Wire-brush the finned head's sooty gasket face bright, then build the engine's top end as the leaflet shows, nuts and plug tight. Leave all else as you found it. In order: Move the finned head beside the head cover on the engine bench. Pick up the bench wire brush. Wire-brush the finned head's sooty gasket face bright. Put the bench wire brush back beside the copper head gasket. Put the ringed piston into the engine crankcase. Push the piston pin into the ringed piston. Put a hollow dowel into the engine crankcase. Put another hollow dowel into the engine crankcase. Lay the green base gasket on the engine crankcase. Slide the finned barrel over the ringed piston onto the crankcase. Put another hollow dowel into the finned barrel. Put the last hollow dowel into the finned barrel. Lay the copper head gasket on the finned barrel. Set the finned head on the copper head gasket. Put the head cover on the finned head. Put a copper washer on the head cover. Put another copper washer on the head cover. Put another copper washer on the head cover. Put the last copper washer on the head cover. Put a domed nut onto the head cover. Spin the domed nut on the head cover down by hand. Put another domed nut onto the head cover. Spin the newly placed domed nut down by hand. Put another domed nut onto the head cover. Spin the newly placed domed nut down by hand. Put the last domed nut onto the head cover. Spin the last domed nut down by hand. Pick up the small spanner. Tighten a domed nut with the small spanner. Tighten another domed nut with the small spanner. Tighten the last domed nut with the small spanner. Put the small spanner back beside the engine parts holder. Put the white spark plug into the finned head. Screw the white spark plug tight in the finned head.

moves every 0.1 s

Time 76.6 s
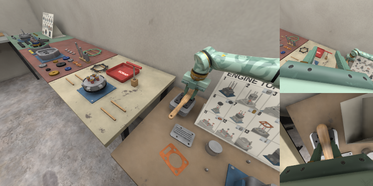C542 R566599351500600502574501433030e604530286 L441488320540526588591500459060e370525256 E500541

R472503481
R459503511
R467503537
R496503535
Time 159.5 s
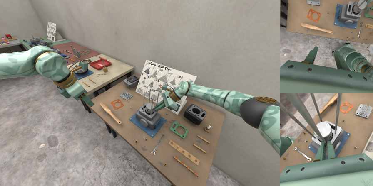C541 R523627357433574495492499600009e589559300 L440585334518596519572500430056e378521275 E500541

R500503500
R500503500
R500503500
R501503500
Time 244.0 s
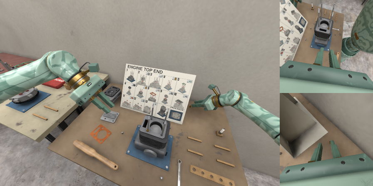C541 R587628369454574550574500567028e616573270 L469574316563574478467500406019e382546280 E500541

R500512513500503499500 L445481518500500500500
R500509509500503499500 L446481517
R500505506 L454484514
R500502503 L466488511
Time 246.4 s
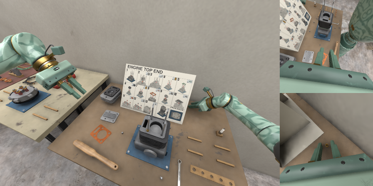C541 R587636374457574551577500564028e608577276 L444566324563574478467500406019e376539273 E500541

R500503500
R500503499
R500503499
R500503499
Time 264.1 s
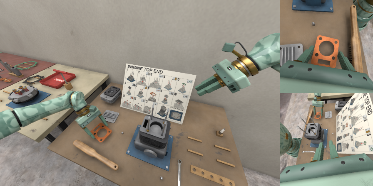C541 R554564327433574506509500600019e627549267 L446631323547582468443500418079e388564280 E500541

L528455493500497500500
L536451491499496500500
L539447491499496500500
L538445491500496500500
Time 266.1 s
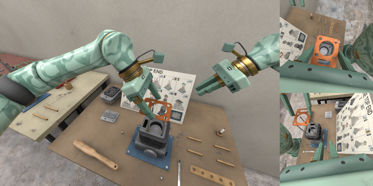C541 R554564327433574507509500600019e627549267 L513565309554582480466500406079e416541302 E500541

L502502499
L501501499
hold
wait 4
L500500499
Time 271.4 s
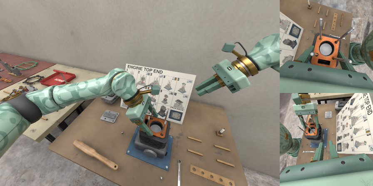C541 R554564327433574506509500600019e627549267 L514591308554582481466500406079e415556299 E500541

L500503499
L500502499
L500502500
L500499499
hold
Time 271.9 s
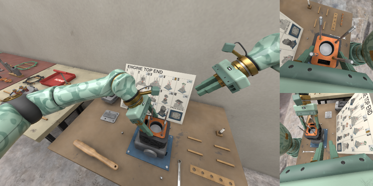C541 R554564327433574507509500600019e627549267 L514592308554582480466500406079e415556299 E500541

hold
hold
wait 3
L500499500500500500513
hold
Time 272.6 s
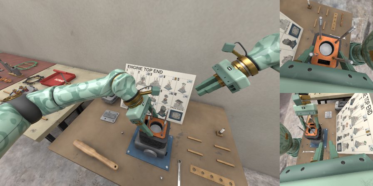C541 R554564327433574506509500600019e627549267 L514592308554582481466500406084e415556299 E500541

hold
L499498499
L494493501
L488489503
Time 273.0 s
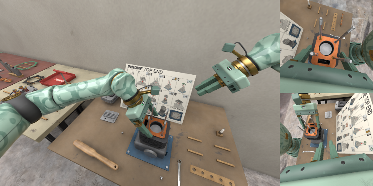C541 R554564327433574506509500600019e627549267 L513591309554582480466500406092e414555299 E500541

L481486506
L476485508
L474483509
L473481509500498500494
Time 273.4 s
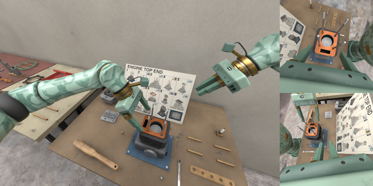C541 R554564327433574506509500600019e627549267 L504585312554582481467500406092e407551297 E500541

L467476511501491502500
L460470512501482505474
L455465513502474505500
L453464513503469504494
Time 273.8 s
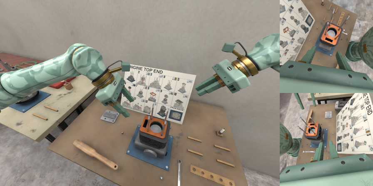C541 R554564327433574506509500600019e627549267 L490575316553584491484500401066e394544291 E500541

L451463514503467502500
L451463514503466500500
L451464514504465497500
L451463514505465494500
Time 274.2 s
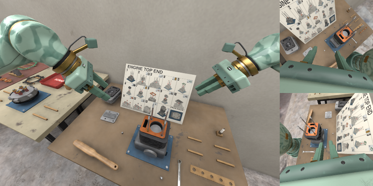C541 R554564327433574506509500600019e627549267 L467558323548584525538505408060e380536278 E500541

L451462514505467491500
L452463513506469490500
L460469511505474490500
L469476508504480491500
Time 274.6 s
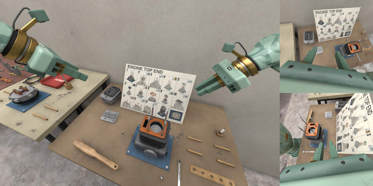C541 R554564327433574506509500600019e627549267 L449544328543576549572504431060e370534264 E500541

L481485505503488494500
L490492503502494497500
hold
hold
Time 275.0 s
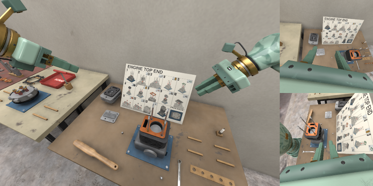C541 R554564327433574506509500600019e627549267 L442539330540571558582500443060e368534260 E500541

hold
hold
L500499499
B502506500
B505515500
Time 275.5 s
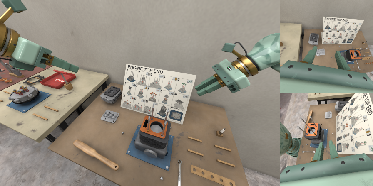C541 R554564327433574507509500600019e627549267 L442538330540571558582500443060e368534260 E500541

B509527500
B513537500
B516546499
B518553499
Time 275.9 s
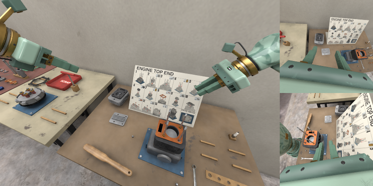C541 R554564327433574507509500600019e627549267 L442539330540571558582500443060e368534261 E500541

B520559500
B521563500
B522565500
B522564499
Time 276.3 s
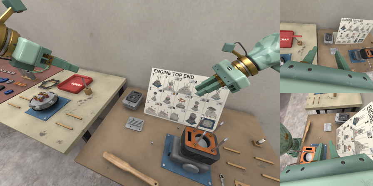C541 R554564327433574507509500600019e630549266 L442539330540571558582500443060e372534259 E500541

B521561499
B519556500
B517551500
B514542500
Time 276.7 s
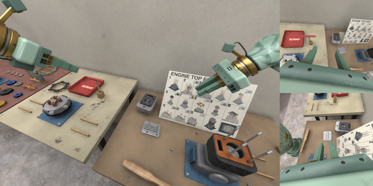C541 R554564327434574506509500600019e629549266 L442539330540571558582500443060e371534260 E500541

B511533500
B508522500
B504511500
hold
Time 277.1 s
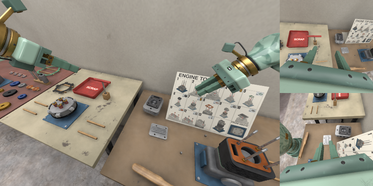C541 R554564327434575506509500600019e627549267 L442539330540571558582500443060e369534260 E500541

hold
hold
hold
R499492501502506504500
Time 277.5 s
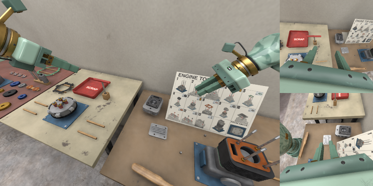C541 R554564327433574507510500599019e627549267 L442539330540571558582500443060e368534260 E500541

R500484501504513510500
R500481502506518515500
R499482503506520518503
R498484504505519519500
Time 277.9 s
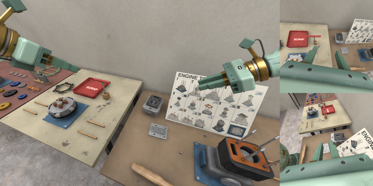C541 R553556329424557531536497593022e632550257 L442539330540571558582500443060e368534260 E500541

R499485503504517519513
R499486503504516520500
R499486504504514520513
R498486505504513521500
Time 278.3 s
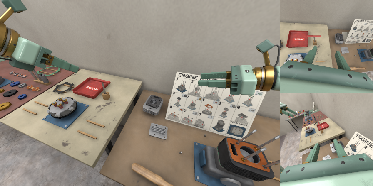C541 R553551331421533551556507583048e636548245 L442539330540571558582500443060e368534261 E500541

R498486505503512522518
R497485506503512526500
R496483508503512529529
R495482514503512532500
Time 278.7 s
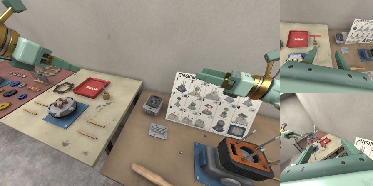C541 R552545334425502566564528572095e637548240 L442539330540571558582500443060e368534261 E500541

R492481518501511532516
R490485519499509524500
R489490517498506513500
R489495516497505505500
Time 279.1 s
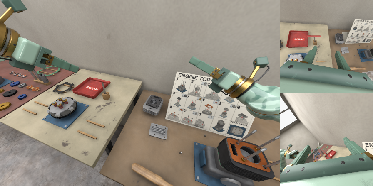C541 R548540342436483575561548563110e634553248 L442539330540571558582500443060e368534261 E500541

R490499516495505500500
R491501516494506497500
R490503516493506495500
R489506517492507492500
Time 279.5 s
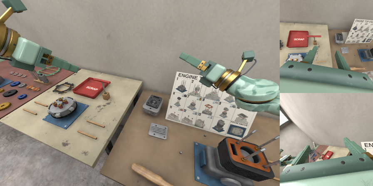C541 R544540348441491580567550555110e632548258 L442539330540571558582500443060e368534260 E500541

R488509518491508490500
R486513519490510488500
R485518520488511485500
R484524520487513483500
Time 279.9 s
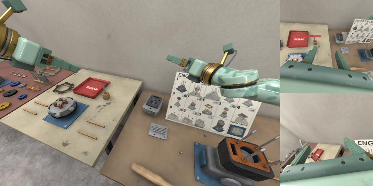C541 R538546356452512587582543539110e626540270 L442539330540571558582500443060e368534261 E500541

R484529520487515483500
R485533518489516483500
R485537516491517483500
R486542513493518484500
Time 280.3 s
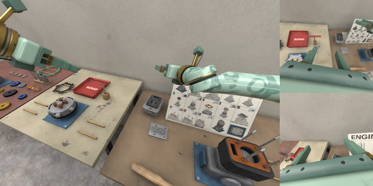C541 R531562365482537591597521510110e611537287 L442539330540571558582500443060e368534260 E500541

R485548511495519485500
R485553510498521486500
R485558507502522488500
R486562504506521490500
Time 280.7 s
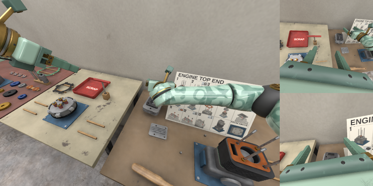C541 R525585368517538591598500481110e588548300 L442539330540571558582500443060e368534260 E500541

R486561501509519493500e442551506
R488555498511515495500e450546498
R490547497511511497500e458540492
R493537497510508499500e467532490
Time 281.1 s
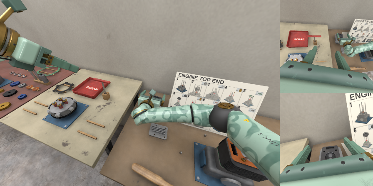C541 R521604368537524590593496463110e566566300 L442539330540571558582500443060e368534260 E500541

R495528497508506500500
R497521497506504500500
R498513498504502500500
R499508498502501500500
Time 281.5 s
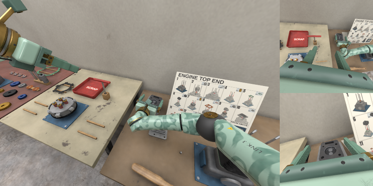C541 R519613368543515589590499457110e558574297 L442539330540571558582500443060e368534260 E500541

R499505499501501501500
R499503499
R500501499501500500500
hold
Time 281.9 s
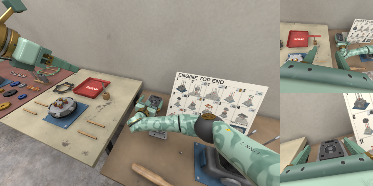C541 R519615367544514589590500456110e556575297 L442539330540571558582500443060e368534260 E500541

hold
R500500500
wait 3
R505504501499501500500
R508509503498501500500
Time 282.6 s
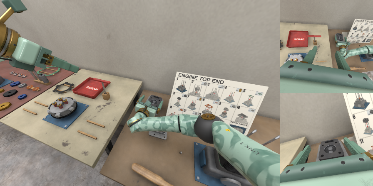C541 R519615367544514589590500456110e556576296 L442539330540571558582500443060e368534260 E500541

R508514503
R505518501
R502520500
R500520500
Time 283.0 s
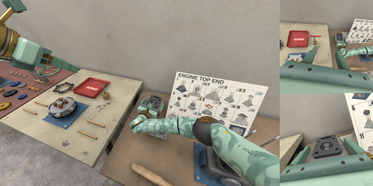C541 R522623369544515588589499455110e555578295 L442539330540571558582500443060e368534260 E500541

R499516500
R500511499
R500507499
R500504499
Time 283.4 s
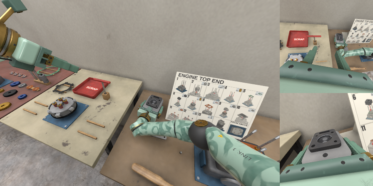C541 R522628368544515588589499455110e552580293 L442539330540571558582500443060e368534260 E500541

R500502500
hold
hold
R500499499500500500479
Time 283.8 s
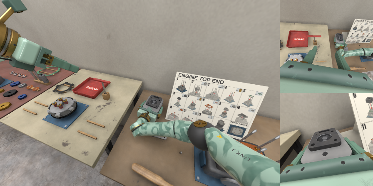C541 R522629369544515588589499455110e551580293 L442539330540571558582500443060e368534260 E500541

hold
hold
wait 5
R500492500
R500483500500500501500e508491507
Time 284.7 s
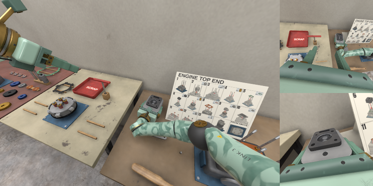C541 R522629368544515588589499455104e552580293 L442539330540571558582500443060e368534260 E500541

R496469505503498506500e512484511
R490459510508495512500e515480512
R482448516511491522500
R477444520512488530500
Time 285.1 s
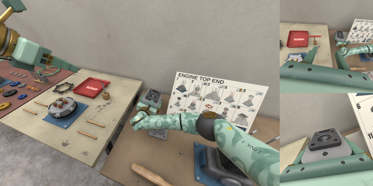C541 R518615372535518592591519462104e559572298 L442539330540571558582500443060e368534260 E500541

R475443519512486534500
R475445515510484536500e524472509
R477447510506483537500e527472507
R478447506504483537500e529474504
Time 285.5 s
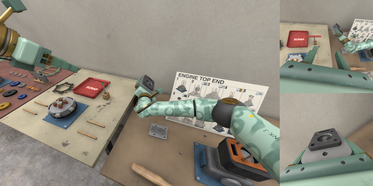C541 R507594379504518598573566485104e569561302 L442539330540571558582500443060e368534260 E500541

R480449499501482536500e530478500
R482449494498480535500e533480497
R484450487496479535500e536482494
R487453480494478534500e535487491
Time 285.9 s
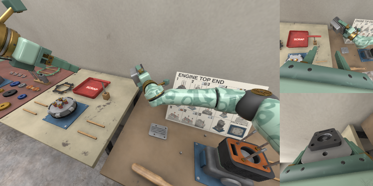C541 R500578378473517595539592495104e583552301 L442539330540571558582500443060e368534260 E500541

R488454474491477532500
R491453469490475531500
R492453463488475530500
R493454460486474528500
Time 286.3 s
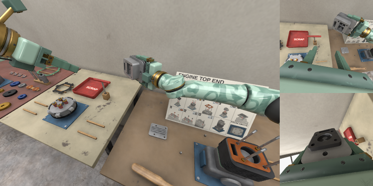C541 R495559365433508574492598482104e598549295 L442539330540571558582500443060e368534260 E500541

R492452456484473526500
R493452452482473525500
R493451450479473522500
R492452449476472519500
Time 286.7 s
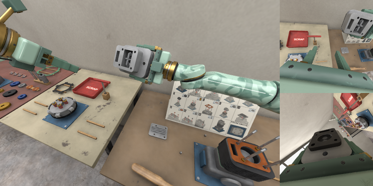C541 R492541347409497542474582449104e606544290 L442539330540571558582500443060e368534260 E500541

R491451450474472515500
R490452452473472512500
R490453454471473508500e496465500
R489454456470473505500e490466502
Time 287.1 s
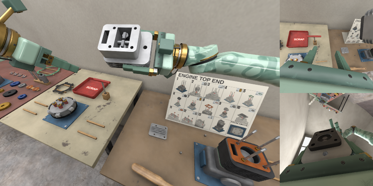C541 R489525330401491511486556418104e607528289 L442539330540571558582500443060e368534260 E500541

R488455459469473502500e484461503
R488457463470474499500
R490464470475478498500
R493471478481483498500
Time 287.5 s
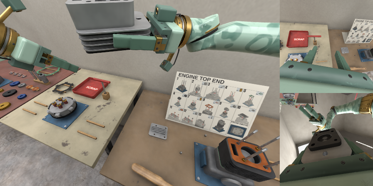C541 R484507312404489474524512404104e600513290 L442538330540571558582500443060e369534260 E500541

R496481487487489499500
R498488493493494500500
hold
R500495498499500501500
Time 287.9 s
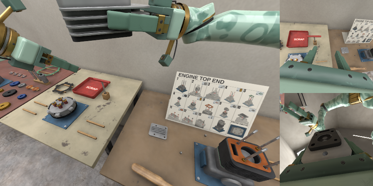C541 R483502309407487465535500406104e596510291 L442538330540571558582500443060e368534260 E500541

hold
hold
R500497499500500502500
hold
